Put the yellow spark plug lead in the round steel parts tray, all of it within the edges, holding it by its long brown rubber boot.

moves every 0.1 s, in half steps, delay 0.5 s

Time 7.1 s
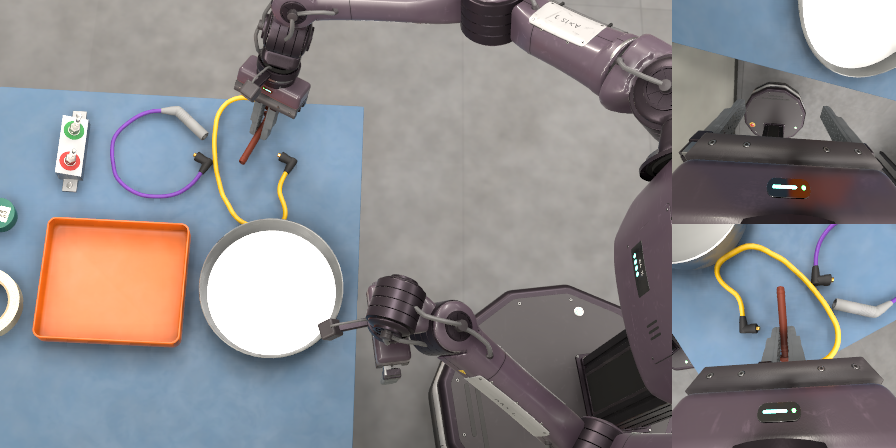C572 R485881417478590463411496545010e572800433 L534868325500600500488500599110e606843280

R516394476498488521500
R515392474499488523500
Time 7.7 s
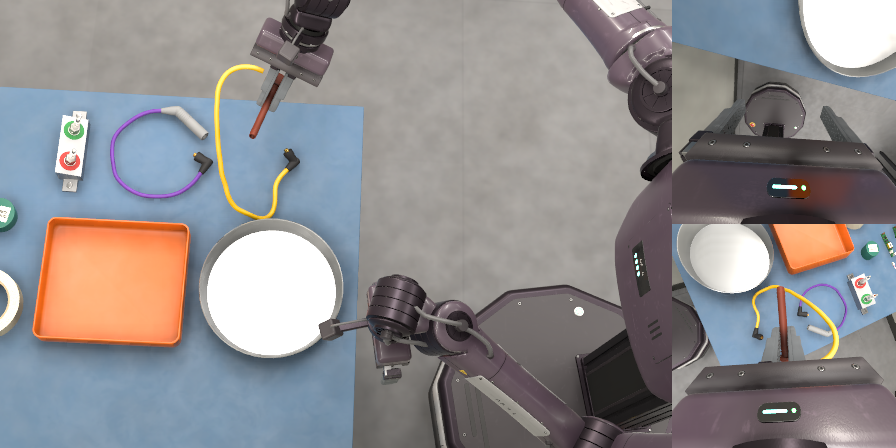C572 R489843413461581457409473533010e591788450 L534868325500600500488500599110e606843280

R505396469501488523500
R505400461500486521500
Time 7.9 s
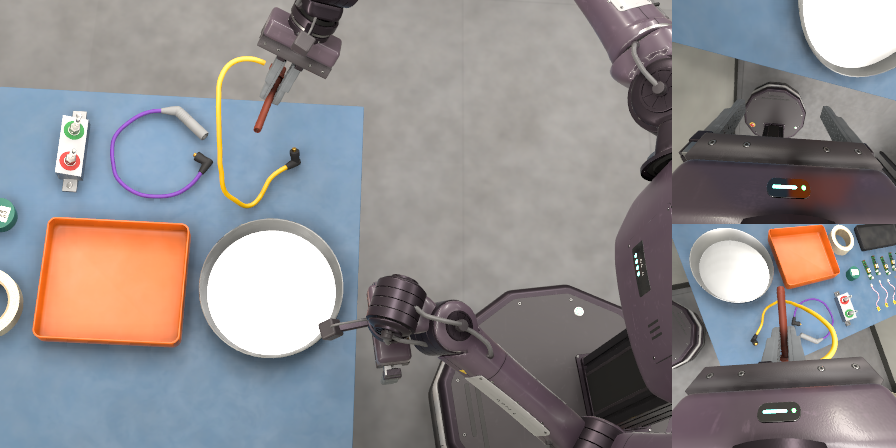C572 R490831410455577455411465529010e596784452 L534868325500600500488500599110e606843280

R503414451501484516500
R502436441500484513500e460506485
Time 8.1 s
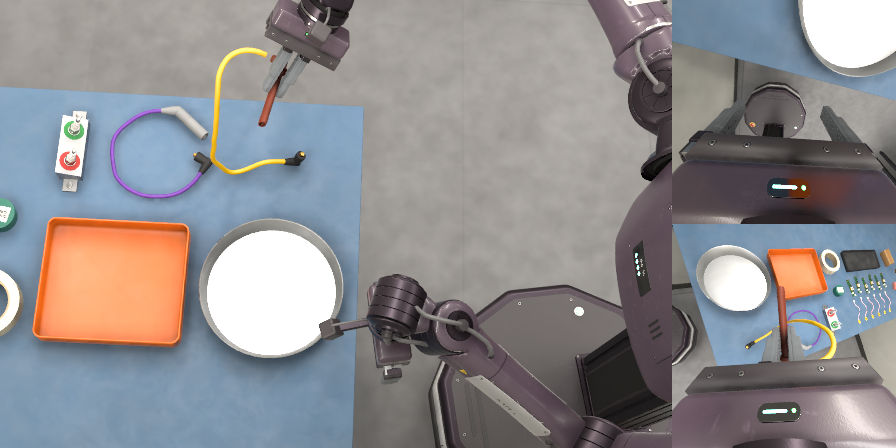C572 R491819407451574453413458525010e597782453 L534868325500600500488500599110e606843280

R504460432499484509500
R506482427499482503500
